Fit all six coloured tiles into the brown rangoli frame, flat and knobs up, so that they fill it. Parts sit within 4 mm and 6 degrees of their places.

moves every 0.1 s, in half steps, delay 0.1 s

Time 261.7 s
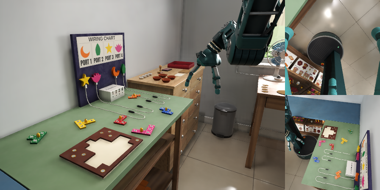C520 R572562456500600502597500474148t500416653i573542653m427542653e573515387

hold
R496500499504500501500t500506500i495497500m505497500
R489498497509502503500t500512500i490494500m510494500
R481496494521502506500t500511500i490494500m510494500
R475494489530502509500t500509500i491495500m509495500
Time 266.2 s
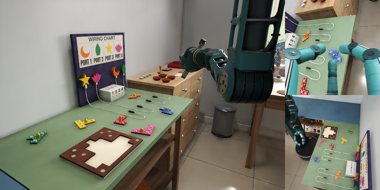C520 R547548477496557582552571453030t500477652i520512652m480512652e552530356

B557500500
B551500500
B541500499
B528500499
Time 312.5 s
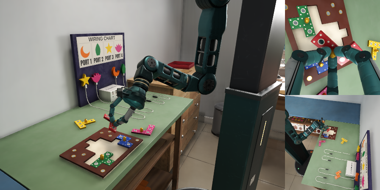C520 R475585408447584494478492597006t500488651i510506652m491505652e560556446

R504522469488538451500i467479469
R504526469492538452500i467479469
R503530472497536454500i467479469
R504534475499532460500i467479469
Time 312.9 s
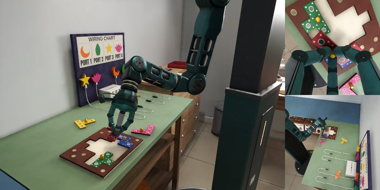C520 R477591402479598498506503600006t500488651i510506652m491505652e548554441

R504538480501526470500i467479469
R503540484500522481500i467479469
R503536491499514490500i467478469
R503528497499506498500i467478469
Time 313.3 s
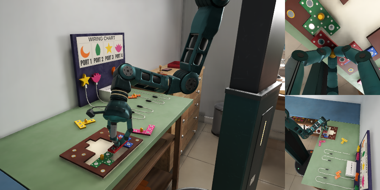C520 R478599397499600501525500597006t500488651i510506652m491505652e543553439

R502514499i467478469
Ri467478469
R500500500i467478469
Ri467478469
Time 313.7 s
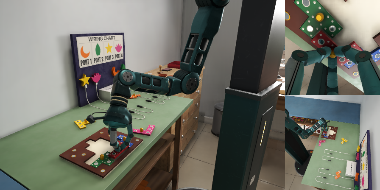C520 R478602397499600500526500596006t500488651i510506652m491505652e544553439

Ri467478469
R500504500499500498500i467478469
R501510502497500499500i467478469
R499512503t501528482i467478469m533480470
R498512501i467478469m533480470
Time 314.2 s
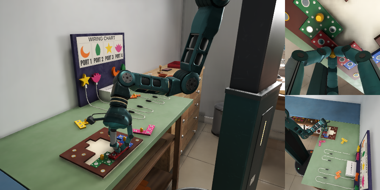C520 R478604397500600499526501596006t500488652i510506652m491505652e544553439

R500510500i467478469
R500510500i467478469
Ri467478469
R500504500t501528481i467478469m533480470
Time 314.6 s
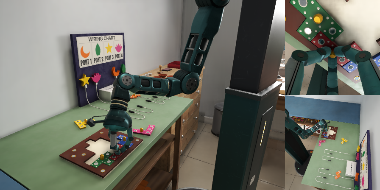C520 R478606397500600499526501596006t500488652i510506652m491505652e544553439

Rt501528481i467478469m533480470
Rt501528481i467478469m533480470
Rt501525484i470480473m530482474
R500502500t500512494i485490490m515491490
Rt500499500i500500501m500500501
R500500500t500499500i501500500m499500500
Rt500499500i501501500m499501500
Rt500499499i501501499m499501499
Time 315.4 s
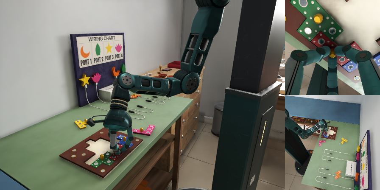C520 R478605397500600499526501596011t500486652i512507653m489506653e544553439

R500500500t500497499i503502499m497502499
R501488502500502500500t500490500i509505500m490506500
R500470506500504500500m490506500
R499458522497508503500t500495501i505503501m493504501
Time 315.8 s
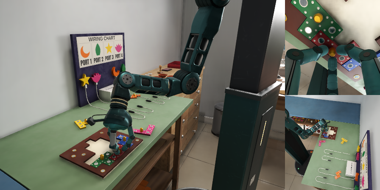C520 R478602398500600499528501596027t500478652i519511652m482510652e544553439

R496450539495514510500m498501500
R496452565490522520500
R496458588486530528500
R496468602484534535500
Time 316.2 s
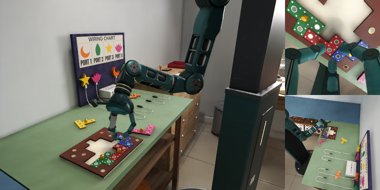C520 R477592411485599493542513590030t500477652i520512653m480512652e555556445

R496476609485536537500
R497484611487538536500
R494490609491538537500
R497496611492538534500
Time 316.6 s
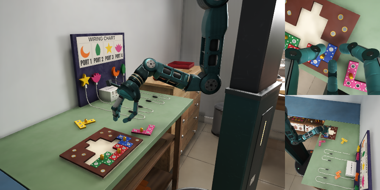C520 R476588434457590491558535574030t500477652i520512653m480512652e575556447

R497498613494538534500
R498502614497538530500
R501504616498540526500
R501504618499540522500
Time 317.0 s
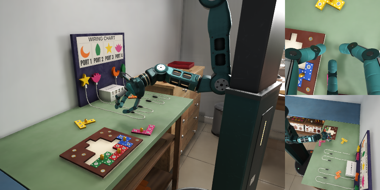C520 R475587459437578502566552554030t500477652i520512653m480512652e583554440

R504506619499540517500
R504508621497540509500
R504508621494540502500
R506508618491540492500
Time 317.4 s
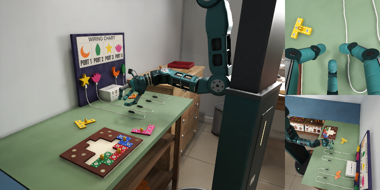C520 R476588485434573519574559532030t500477652i520512653m480512652e578555438

R506510614487540487500
R505510610484538484500
R506508606483538480500
R507508603480538479500
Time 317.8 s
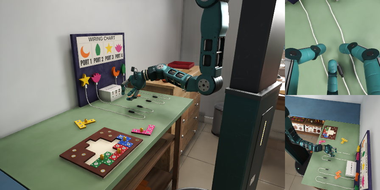C520 R478590509450582526586552503030t500477652i520512653m480512652e567556447

R508510601478536478500
R508512601475538477500
R510512600473540475500
R510514600472540473500
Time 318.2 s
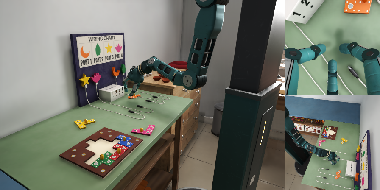C520 R481593531471594520589534469030t500477652i520512653m480512652e554554463

R508514599472540472500
R508512588475536475500
R508512573480532479500
R506512557485526482500
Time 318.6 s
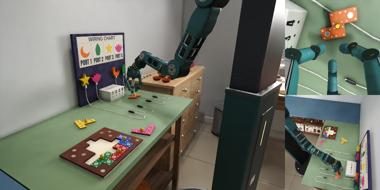C520 R484597550493600506581509442030t500477652i520512653m480512652e541545483

R504508543489520487500
R504508530494514494500
R503510522499510496500
R502508512
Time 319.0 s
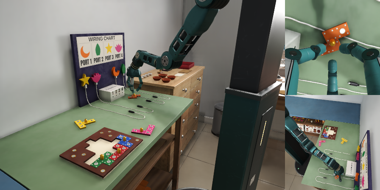C520 R485599557500600500574500432030t500477652i520512653m480512652e536538491

hold
R500500500
hold
Rt500501500i498499500
R500512500t500505500i495497500m504498500
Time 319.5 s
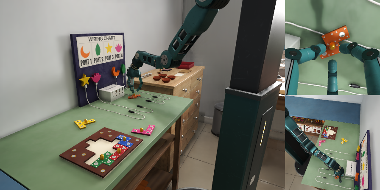C520 R485599558500600500573500432030t500477652i520511653m480512652e536538492

R500528500
R500532500t500505500i495497500
R500528500t500505500i495497500m504498500
R500518500t500505500i495497499m504498500
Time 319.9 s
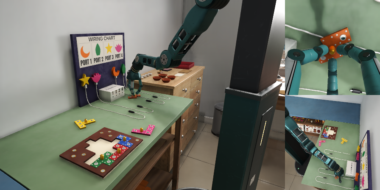C520 R485605558500600500573500432018t500483653i514508653m484509652e535537492

R500510500t500505500i495497499m504498500
Rt500505500i495497500m504498500
Rt500505500m504498500
Rt500507496i491495494m509495495
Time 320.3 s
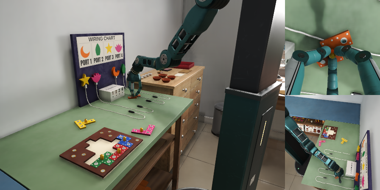C520 R485606558500600500573500432010t500488653i511506654m487508653e535537493

Rt500518489i477487483m523487484
Rt500527480i467481469m533481471
Rt500525483i470483474m530483475
Rt500519488i476486481m525486482
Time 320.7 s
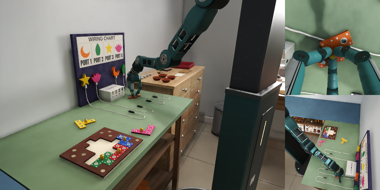C520 R485607558500600500573500432006t500490651i509505651m488507651e535537492

hold
hold
R497490499
R497474497
R497458491501496502500
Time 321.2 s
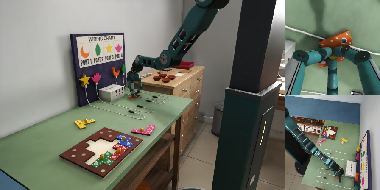C520 R485604558500600500573500432006t500490651i509505652m488507652e535538492

R494448481503490503500
R489442466511480507500i475486480m526485481
R483438449519472513500t500522486i472484477m529484478
R480444433525466517500t500525483i469482472m532482473
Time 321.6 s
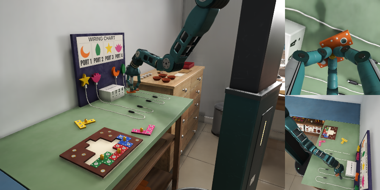C520 R482592551494599509582510443006t500490651i509505651m488507652e539544484

R477452423528462520500t500527482i467481470m533481471
R475462418531460523500
R472470415533458523500t500526482
R472476410532456521500
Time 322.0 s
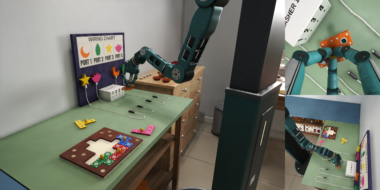C520 R476582534473593527591534474006t500490651i509505651m488507651e549553467

R472480410530456522500
R473484408528458520500
R475488407525458519500
R475492405522456516500
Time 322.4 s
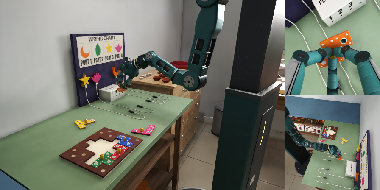C520 R469578514451580534587548512006t500490651i509505651m488507651e560556454

R474494403520456515500
R475496399519456513500
R475498394518456509500
R477500392514454504500
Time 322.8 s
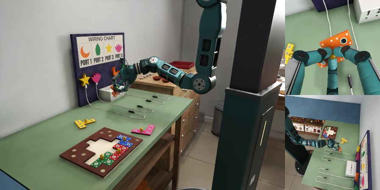C520 R463577492434571526573550547006t500490651i509505651m488507651e567556447

R478504389512452498500
R480508389510452492500
R480508391509452484500
R482510394509454478500
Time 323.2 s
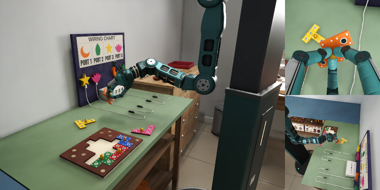C520 R458578467432573509554541573006t500490651i509505651m488507651e566556448

R483512398509454472500
R485516399509454465500
R487518403510456461500
R488522407511456458500
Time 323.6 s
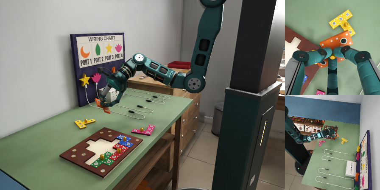C520 R455582445451587495534524591006t500490651i509505651m488507651e552555451

R489526411513458458500
R491530417515458457500
R492534420515460457500
R494536432513466462500
